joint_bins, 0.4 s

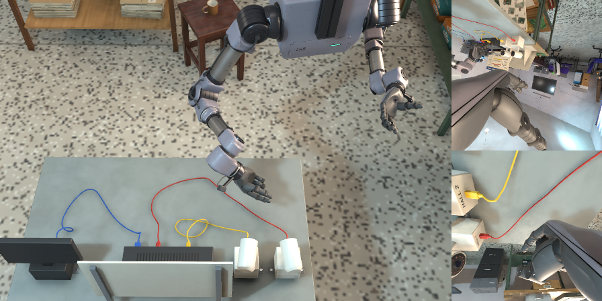R joints -3 31 116 69 -81 152, 460 -239 158, 57 81 -17, -34 4 -94, 15, tips 15 25 124, 22 68 125, 5 43 74, -11 40 66, -27 37 60. L joints -49 17 134 -35 18 -86, 337 251 335, 86 10 50, -36 82 45, 96, tips 15 12 123, 26 -105 124, 5 -106 125, -16 -106 122, -40 -102 103. Torso joints 529. Base. Camera 1273 -540 1605, -58 11 -81, 17 98 1

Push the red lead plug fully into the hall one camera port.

129 129 128 129 127 127 41 128 128 128 128 128 128 128 128 128 128 128 128 128 128 128 128 128 128 128 128 128 255 128 128 128 128 128 128 128 128 128 128 128 128 128 128 128 128 128 128 128
